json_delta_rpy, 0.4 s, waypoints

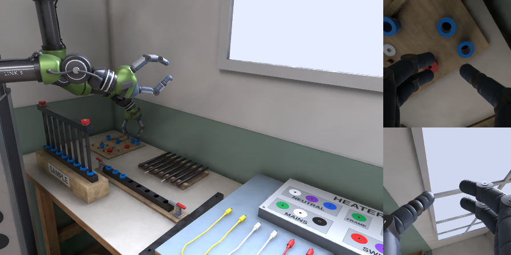R 404 -221 502, 97 0 25, -25 0 97, 30, tips 0 -24 146, 12 23 147, -12 23 147. L 397 398 75, -4 1 -100, 96 -26 -4, 30, tips 0 24 145, 12 -23 146, -12 -23 147. Base. Camera 191 -1000 619, 34 88 -34, 94 -35 3

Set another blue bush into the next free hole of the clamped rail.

{"right": {"position": {"x": 0.0, "y": -0.1, "z": 0.0}, "thumb": {"thumb_x": 0.0, "thumb_y": -0.3, "thumb_z": 0.2}, "index": {"index_x": 0.0, "index_y": 0.3, "index_z": 0.1}, "middle": {"middle_x": 0.0, "middle_y": 0.3, "middle_z": 0.1}}, "left": {"position": {"x": 7.3, "y": 42.2, "z": -19.9}, "rotation": {"roll": -0.9, "pitch": -1.7, "yaw": 13.6}, "thumb": {"thumb_x": 0.0, "thumb_y": 0.1, "thumb_z": 0.0}, "index": {"index_x": 0.0, "index_y": 0.1, "index_z": 0.1}, "middle": {"middle_x": 0.0, "middle_y": -0.1, "middle_z": -0.1}}}
